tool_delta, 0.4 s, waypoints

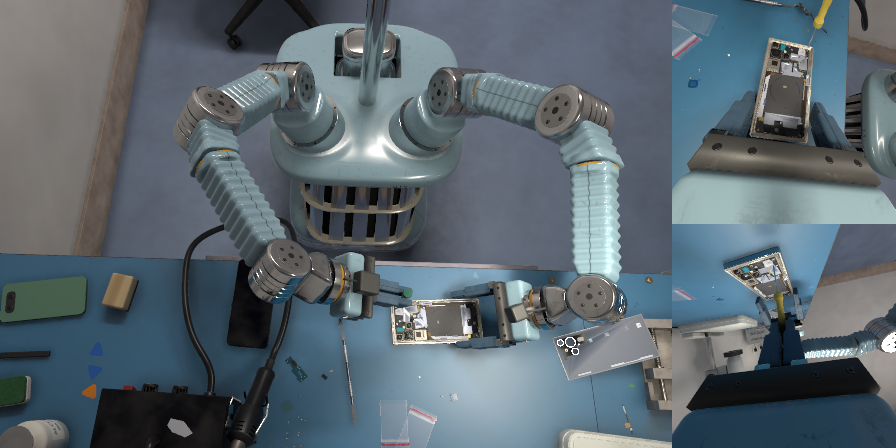R 119 825 169, 85 53 -6, 7 -1 100, 8. L 238 907 146, -74 67 -2, -3 0 100, 77. Camera 930, 1 94 34, 100 -1 0

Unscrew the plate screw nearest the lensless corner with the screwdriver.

R502503502561501537492 L500499500500500501490
